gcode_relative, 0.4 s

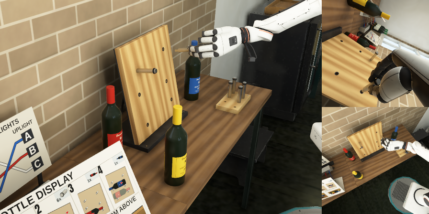R 655 -299 340, 85 -47 -24, 49 87 3, 6, tips 22 50 176, 33 75 177, 8 79 178, -14 61 79, -31 59 72. Base. Camera 930 1244 897, -8 -88 -47, -100 8 2

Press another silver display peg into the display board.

G91 G1 X28.3 Y-6.6 Z-0.2 A-1.7 B-1.1 C0.8 S0.0
